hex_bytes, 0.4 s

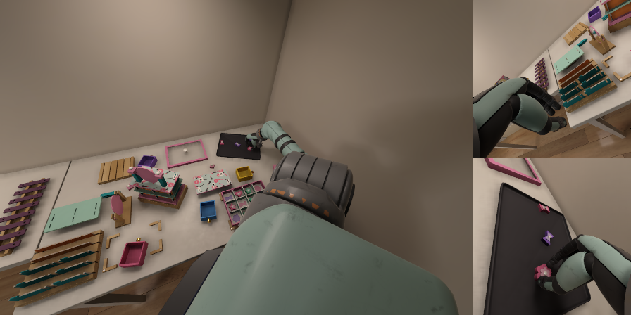R 107 616 632, 0 100 0, -70 0 72, 9, tips 12 24 104, 13 55 106, 5 37 63. L -467 442 -76, 0 100 0, 59 0 -80, 14, tips 13 -26 105, 17 -52 106, 3 -52 106. Base. Head -59 46. Camera 638, 4 75 67, 100 -5 0

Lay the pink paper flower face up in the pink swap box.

800800800800800800F3D800840802800800800800800800800800800800800800D34800800800800800800800800800800800800800800
